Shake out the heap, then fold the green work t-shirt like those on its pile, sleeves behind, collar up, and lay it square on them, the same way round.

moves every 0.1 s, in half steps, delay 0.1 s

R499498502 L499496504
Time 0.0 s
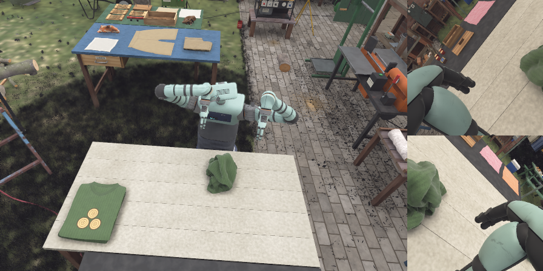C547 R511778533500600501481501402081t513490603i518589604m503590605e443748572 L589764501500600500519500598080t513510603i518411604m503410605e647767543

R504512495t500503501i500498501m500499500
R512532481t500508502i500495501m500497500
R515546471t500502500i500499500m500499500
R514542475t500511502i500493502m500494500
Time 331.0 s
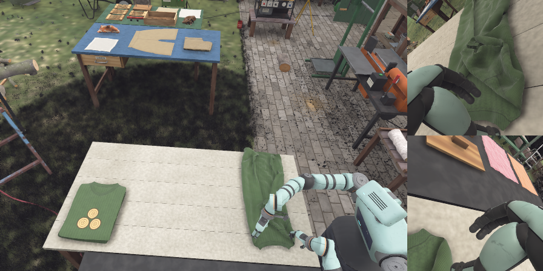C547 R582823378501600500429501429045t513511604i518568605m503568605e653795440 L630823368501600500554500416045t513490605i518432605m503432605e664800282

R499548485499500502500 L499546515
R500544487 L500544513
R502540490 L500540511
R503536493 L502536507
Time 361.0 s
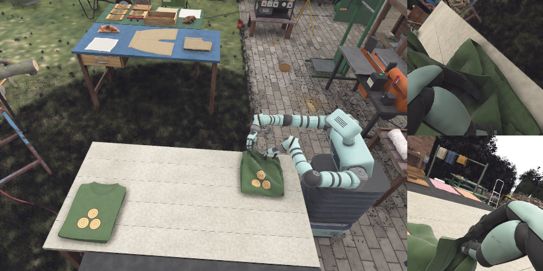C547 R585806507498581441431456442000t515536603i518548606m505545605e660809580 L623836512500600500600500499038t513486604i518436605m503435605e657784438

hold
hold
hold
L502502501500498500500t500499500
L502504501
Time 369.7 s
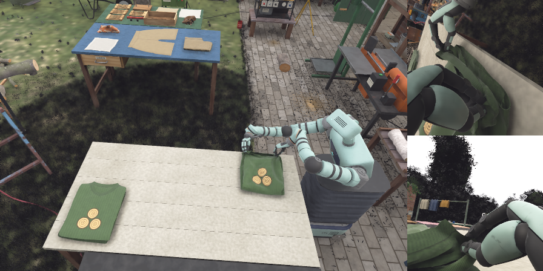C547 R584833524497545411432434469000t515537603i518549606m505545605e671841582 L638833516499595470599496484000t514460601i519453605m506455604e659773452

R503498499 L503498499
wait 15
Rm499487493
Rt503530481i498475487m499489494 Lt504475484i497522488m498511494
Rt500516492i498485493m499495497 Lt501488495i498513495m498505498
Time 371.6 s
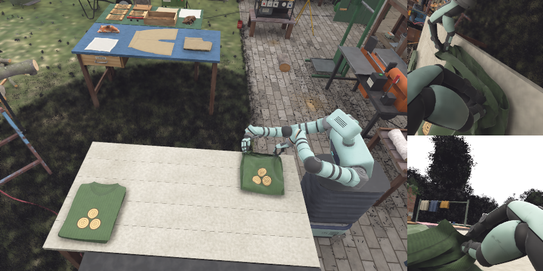C547 R584834524497544410432434469000t515536603i518549606m505545605e671841582 L638833516499595469599496484000t514460601i519453605m506455604e659774453

R503494499499500502500t498499500i499496499m499502500 Lt499504502i498502499m497499500
Rt498494502i501500500m501504501 L503498499t499509503i498499500m498497501
Rt498493502i502500500m500504501 Lt499511503m498497501
Ri501499499 Lt500510503
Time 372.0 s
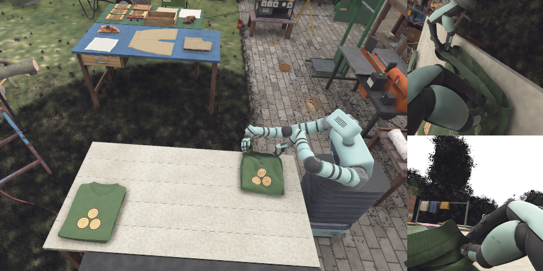C547 R584833524497544410432433470002t514533604i517548606m504547605e671841582 L638834516499595469599496483000t513465603i518452605m504453605e659774453

Rt499494500i500503500m500504500 Lt500507501i500496500m499496500
R504496500t500497500 Lt500503500i500497500
hold
Rt500501500i500501500m499500500 Lm500499500
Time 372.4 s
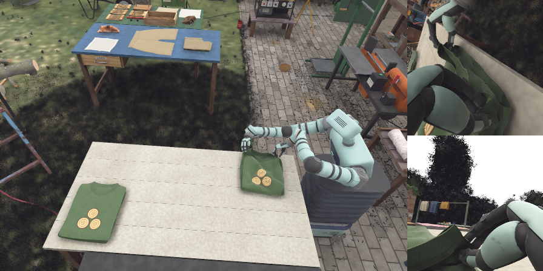C547 R584833524497544410432433470010t512528605i518550605m504551605e671841582 L638834516499595469599496483011t513473605i518450605m503449605e659774453

Rt500497500i500503500m500503500 Lt500503500i500497500m501497500
R503494499i500503500 L503498499
hold
Lt500501500m500499500
hold
Li500499500
Rt500497500i500503500m500503500 Lt500503500i500497500m500497500
hold
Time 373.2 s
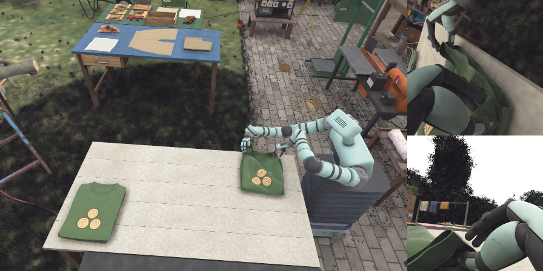C547 R584833524497544410432433470017t512524605i518554606m504554605e671841582 L638834516499595469599496483017t513476604i518446605m504446605e659774453

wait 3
Rm500499500
R504494500t500497500i500503500m500503500 Lt500503500i500497500m500497500
L502498501
hold
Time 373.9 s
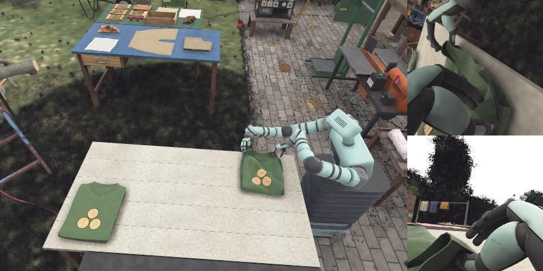C547 R584833524497544410432433470023t512522605i518557606m504557605e671841582 L638834516499595469599496483024t512479604i518443605m504442605e659774453

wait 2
Rt501500500i500499500m500499500
Rt501497500i500503500m500503500 Lt500503500i500497500m500497500
hold
Rt500497500
hold
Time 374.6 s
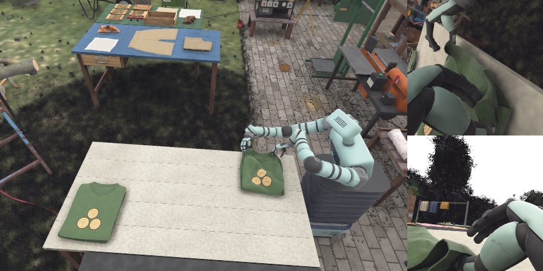C547 R584833524497544410432433470031t513518605i518561606m504562605e671841582 L638834517499595469599496483032t512483604i518438605m504438605e659774453

hold
Ri500499500m500499500
R503494499t500496500i500503500m500503500 L501498498498500499500t501503500i500497500m500497500
hold
Rt500497500
R504496500
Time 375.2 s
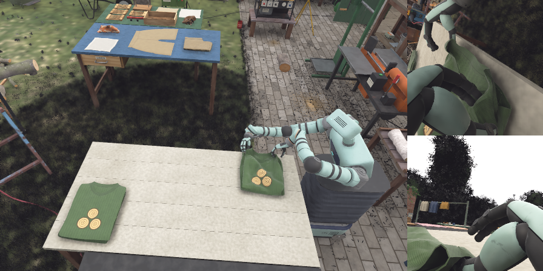C547 R584833524497544410432433470038t513514605i518564606m503564605e671841582 L638834517499595469599496484037t513485604i518435605m504435605e659774453

Lt500501500
hold
Rt500497500i500503500m500503500 Lt500504500i500497500m500497500
Lt500503500
R503494499 L503498499
hold
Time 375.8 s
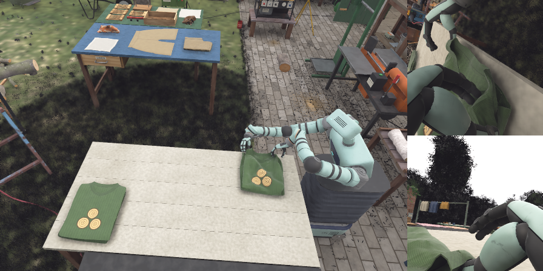C547 R584833524497544410432433470042t512512605i518567606m503567605e671841582 L638834517499595469599496484042t513488604i518433605m504433605e659774453

L503496499
R504496501 L503494499
R504494501 L503494499
R504494501 L503494499
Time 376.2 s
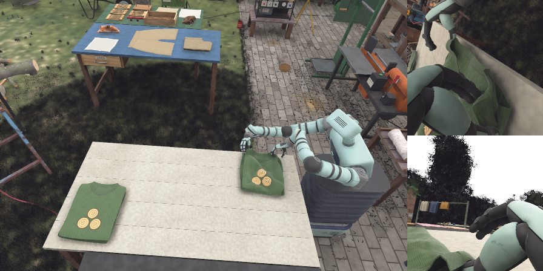C547 R584832524497544410432433470045t512511605i518568606m503568605e671841582 L638834517499595469599496483045t513489604i518432605m504431605e659774453

R504488506502500501500 L503486499502502501500
R504480512509500499500 L504474501504504500500
R503474516513500499500 L505466504505506498500
R502472518513500500500 L507464505505506498500
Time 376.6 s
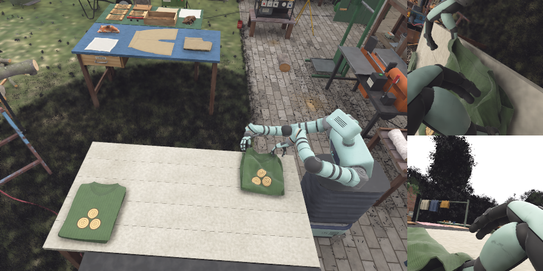C547 R584831526497547412432434468045t512511605i518568606m503568605e671840584 L638831517499595470598496482045t513489604i518432605m504431605e660773452

R502472518513500500500 L505466504505506498500
R502474518513500500500 L505466504507506498500
R503474520513500499500 L505466504507506498500
R504472519513500499500 L505466504505506498500
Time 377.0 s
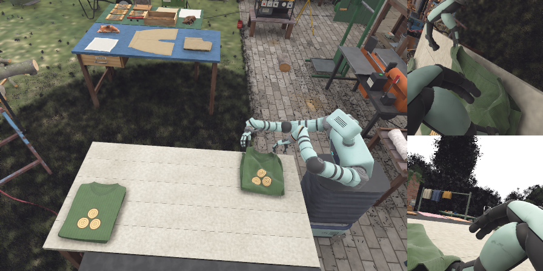C547 R584826530497555416432437461045t512510605i518568606m503568605e669834589 L639824518499597474597495477045t513489604i518432605m504431605e661770450

R503472516513500500500 L505466504504506500500
R502474518513500500500 L505466504504506500500
R502480511509500499500 L505474504504504500500
L504486501503502499500
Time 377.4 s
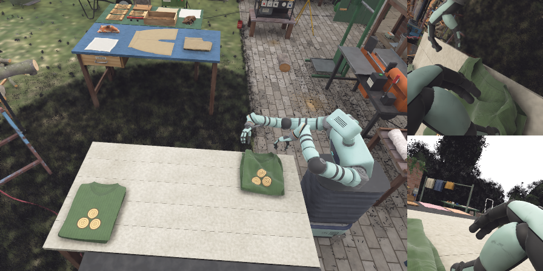C547 R584821534497562421432441456045t512510605i518568606m503568605e668829592 L640818519499597478596495473045t513489604i518432605m504431605e662768448

hold
R503496499
hold
hold
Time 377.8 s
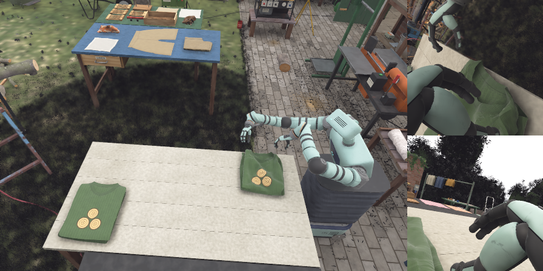C547 R584820536498564423432443455045t512510605i518568606m503568605e668828593 L640816520499598479596494471045t513489604i518432605m504431605e662768447

hold
R503494497 L503498497
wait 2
R504496500502502501500 L501496496
R512490502506504500500 L500490489502502501500e494516487
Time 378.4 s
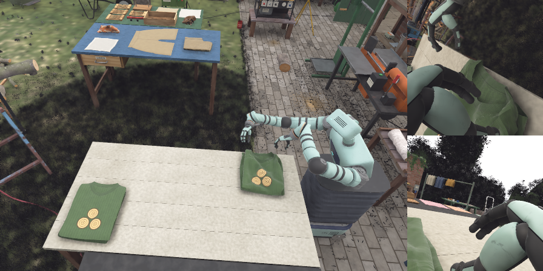C547 R584820535498564423432443455045t512510605i518568606m503569605e668827592 L640816520499598479596494471045t513489604i518432605m504431605e662768447

R521482506509504499500 L498484478
R531476509513506500500 L495478468503502503500
R538472512517510500500e518482549 L493476461505504504500
R544466514522512500500 L492472454505506504500
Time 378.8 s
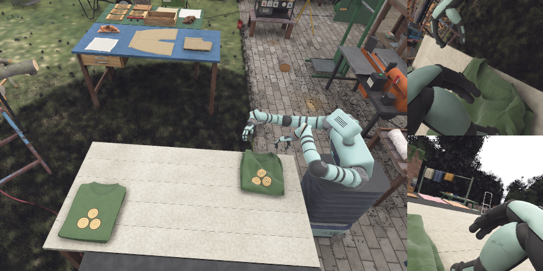C547 R587817537495569428430446454045t512510605i518568606m503568605e670827598 L639814516498598481595496470045t513489604i518432605m504431605e662769442

R549462517524512498500 L491468450505506504500
R554458516524512498500 L491464445505506504500
R556456517526514499500 L488462440505506504500
R557456519527516497500 L487460437507506505500
